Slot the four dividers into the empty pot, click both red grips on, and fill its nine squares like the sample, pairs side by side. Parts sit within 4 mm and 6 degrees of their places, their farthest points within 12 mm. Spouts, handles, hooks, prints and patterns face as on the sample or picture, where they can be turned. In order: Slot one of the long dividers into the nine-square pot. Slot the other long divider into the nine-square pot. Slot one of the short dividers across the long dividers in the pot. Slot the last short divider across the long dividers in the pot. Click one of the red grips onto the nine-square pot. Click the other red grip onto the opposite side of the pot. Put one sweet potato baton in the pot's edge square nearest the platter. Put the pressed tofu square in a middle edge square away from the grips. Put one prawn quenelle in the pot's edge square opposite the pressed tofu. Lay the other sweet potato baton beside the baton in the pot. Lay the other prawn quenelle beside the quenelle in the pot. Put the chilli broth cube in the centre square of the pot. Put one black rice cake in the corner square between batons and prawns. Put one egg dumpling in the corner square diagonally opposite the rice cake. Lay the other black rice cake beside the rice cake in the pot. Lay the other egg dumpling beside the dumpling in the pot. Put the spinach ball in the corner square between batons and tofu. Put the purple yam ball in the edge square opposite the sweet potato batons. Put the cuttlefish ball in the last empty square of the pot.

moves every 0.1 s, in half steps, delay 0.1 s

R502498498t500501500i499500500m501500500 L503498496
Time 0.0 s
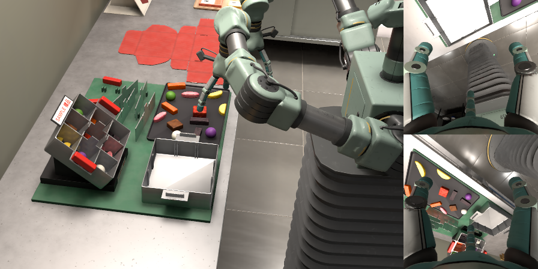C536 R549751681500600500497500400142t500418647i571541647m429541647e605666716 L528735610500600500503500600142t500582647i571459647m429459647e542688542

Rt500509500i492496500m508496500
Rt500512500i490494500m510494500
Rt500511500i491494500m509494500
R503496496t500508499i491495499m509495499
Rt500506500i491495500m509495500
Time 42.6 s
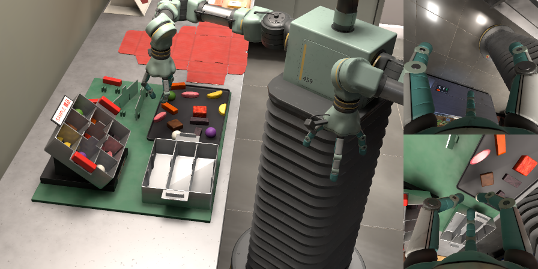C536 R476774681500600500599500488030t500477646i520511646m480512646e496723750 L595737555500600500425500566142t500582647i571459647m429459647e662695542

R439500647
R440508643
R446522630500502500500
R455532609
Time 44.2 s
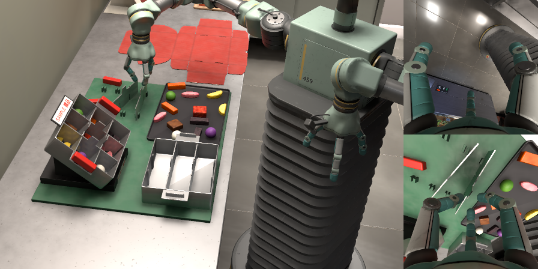C536 R461785715500600500599500487030t500477646i520511646m480512646e509718766 L595737555500600500425500566142t500582647i571459647m429459647e662695542

R502558500
R502546500
R502526500
R504512501
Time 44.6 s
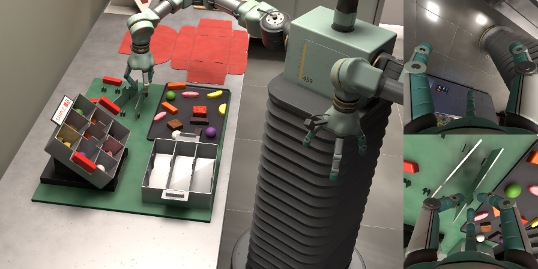C536 R460793715500600500599500487030t500477646i520511646m480512646e508719765 L594737555500600500425500566142t500582647i571459647m429459647e662695542

hold
hold
hold
Rt500503500i496499500m503498500
Rt500504500i496498500
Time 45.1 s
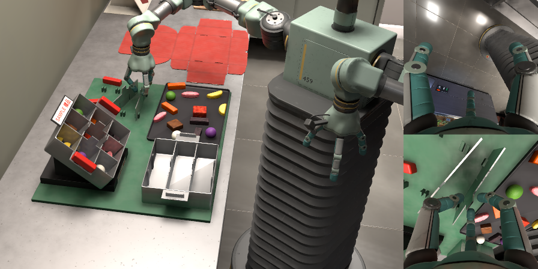C536 R461794715500600500599500487028t500478646i519511646m481511646e508719765 L595737555500600500425500566142t500582647i571459647m429459647e662695542

Rt500504500i496498500m503498500
Rt500504500i496498500m504498500
Rt500504500i496498500
Rt500504500i496498500m504498500
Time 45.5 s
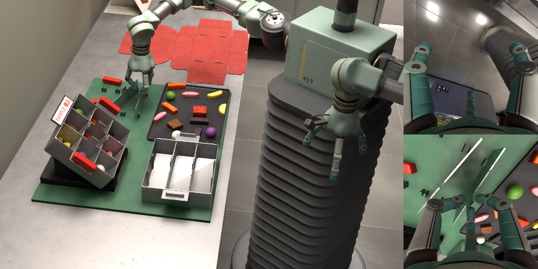C536 R461794715500600500599500487018t500483646i514509647m485509646e508719765 L594737555500600500425500566142t500582647i571459647m429459647e662695542

Rt500504500i496497500m504498500
Rt500504500i496497500m504498500
Rt500504500i496497500m504498500
Rt500504500i495497500m504498500
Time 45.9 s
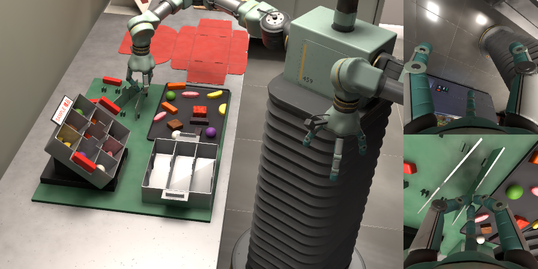C536 R461794715500600500599500487008t500488646i510506647m489507646e508719765 L594737555500600500425500566142t500582647i571459647m429459647e662695542

Rt500504500i497499500m504497500
Rt500499500i500500499m504497500
Rm504497500
Rm505496499
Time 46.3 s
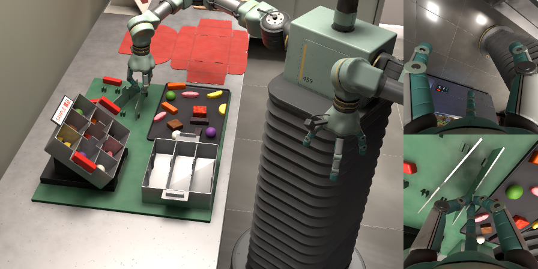C536 R461794715500600500599500487005t500488647i509506647m492505647e508719765 L595737555500600500425500566142t500582647i571459647m429459647e662695542

Rt500510496i488493494m510493493
Rt500519490i478487485m519488484
Rt500525485i472484477m526485476
Ri474485478
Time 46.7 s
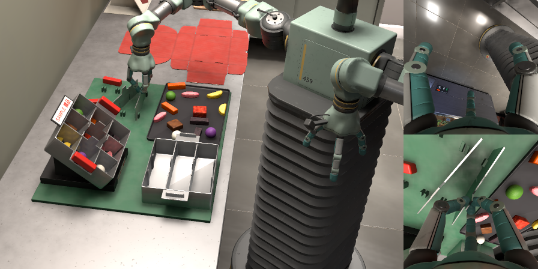C536 R461794715500600500599500487000t500491646i505504645m495504646e508719765 L594737555500600500425500566142t500582647i571459647m429459647e662695542

Rt500522486m525485478
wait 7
R502492500
R502482500
R502466500
R502442498
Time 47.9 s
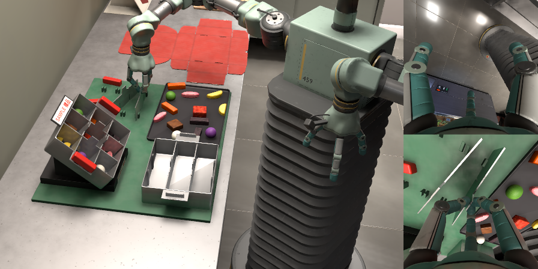C536 R460793715500600500599500487000t500491646i505504645m495504646e508719765 L594737555500600500425500566142t500582647i571459647m429459647e662695542

R506424493502496500500e498504500
R518418463500482500500e488504487
R534424427500464498500e471512472
R550438388498446498500
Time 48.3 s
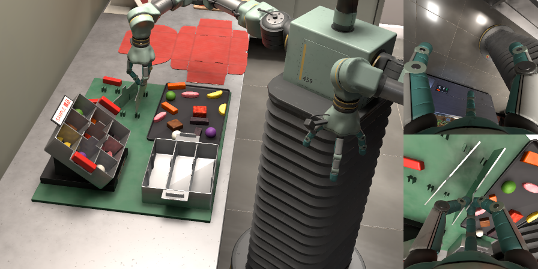C536 R461783713500600500600500491000t500491646i505504645m495504646e508719765 L595737555500600500425500566142t500582647i571459647m429459647e662695542

R559452363499432496500
R564462350499426496500
R567468346499422496500
R569470345497422495500
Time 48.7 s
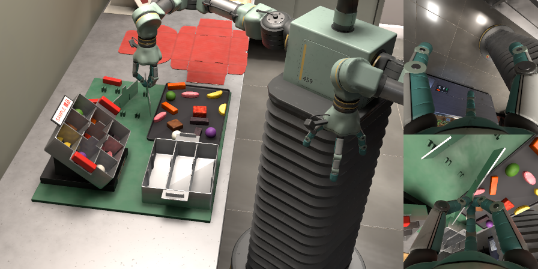C536 R470776692502600500596498526000t500491646i505504645m495504646e498723753 L594737554500600500425500566142t500582647i571459647m429459647e662695542

R570472343495420495500
R570472343495420495500e429518359
R570472343495420495500e437508352
R570472343495422497500
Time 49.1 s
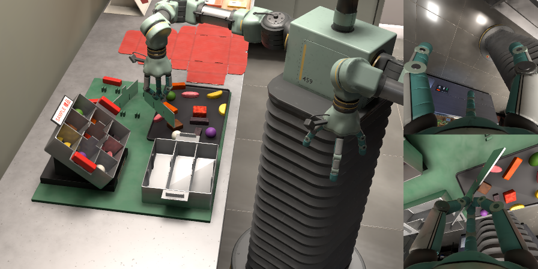C536 R480772667505600500576496564000t500491646i505504645m495504646e487727733 L594737555500600500425500566142t500582647i571459647m429459647e662694542

R570472343495422497500
R569476345495424497500
R566482350493426496500
R558500369493434496500 L504498501
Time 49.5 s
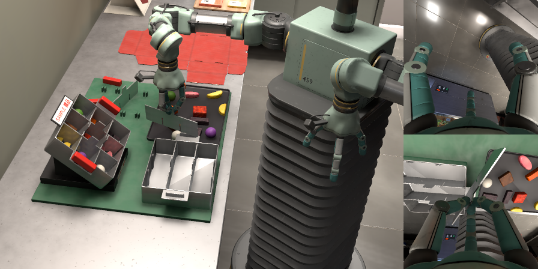C536 R491769643507600500543497590000t500491646i505504645m495504646e481726708 L594737554500600500425500566142t500582647i571459647m429459647e662694542

R549516392495444497500
R536528428496462499500
R521530457496478499500
R510524482
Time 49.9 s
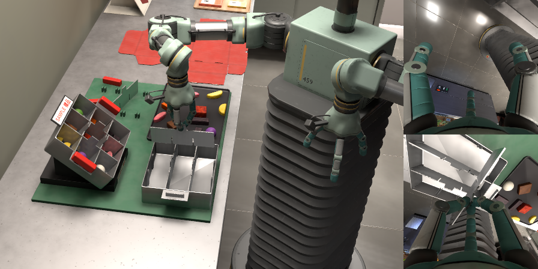C536 R498771626509600500515499599000t500491646i505504645m495504646e481727694 L595737554500600500425500566142t500582647i571459647m429459647e662695542

R505514495498496500500
R502504500
hold
hold
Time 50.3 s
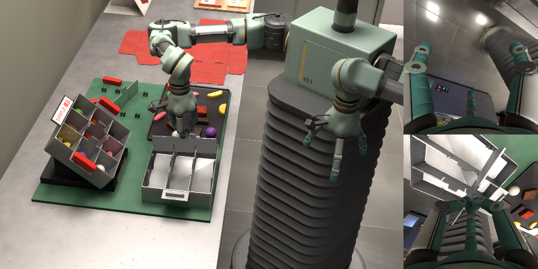C536 R499774624509600499513500599000t500491646i505504645m495504646e481728693 L595737554500600500425500566142t500582647i571459647m429459647e662695542

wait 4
R502496502
hold
hold
R502500502496498501500
R500506500494496501500
R500514500494496501500
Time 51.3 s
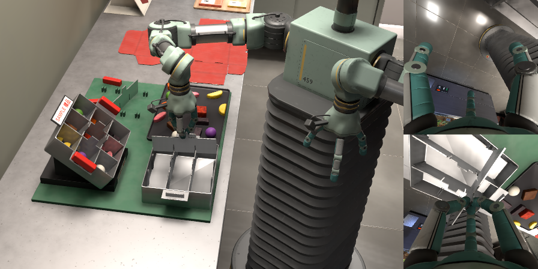C536 R499774624509600499512500599000t500491646i505504645m495504646e481729694 L595737554500600500425500566142t500582647i571459647m429459647e662695542

R500518502
R498516502
R496510501
R493506503500500502500
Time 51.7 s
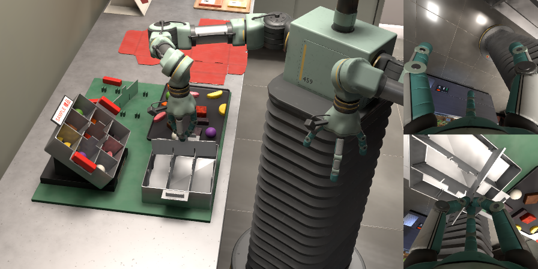C536 R498777624509600497511503599000t500491646i505504645m495504646e481731695 L595737554500600500425500566142t500582647i571459647m429459647e662695542

R495504503499500504500
R500506502501500506500
R504506501500500510500
R508508500502500511500
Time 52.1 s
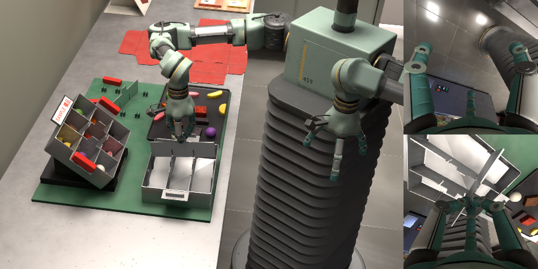C536 R497779624507600497511503599000t500491646i505504645m495504646e481731695 L595737554500600500425500566142t500582647i571459647m429459647e662695542

R510510500501500513500
R512516500
R510522500501500506500
R510532502
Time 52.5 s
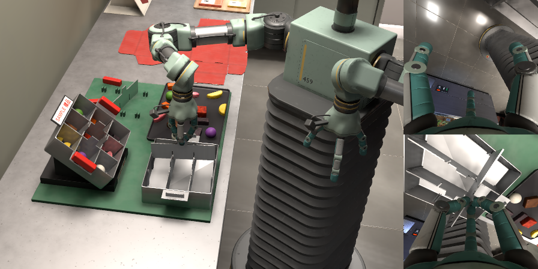C536 R498781624501600497511503599000t500491646i505504645m495504646e481732693 L595737554500600500425500566142t500582647i571459647m429459647e662695542

R506538501499500504500
R505542503500500502500
R504544503
R504536503
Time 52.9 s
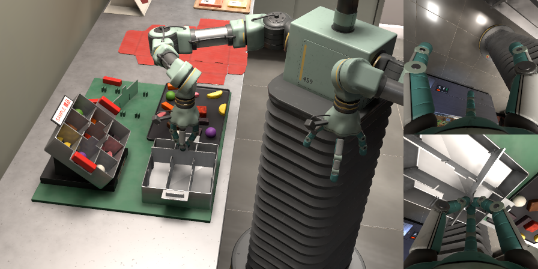C536 R499788624500600497510503599000t500491646i505504645m495504646e482736694 L595737554500600500425500566142t500582647i571459647m429459647e662695542

R502528502
R502518500
R502514500
hold
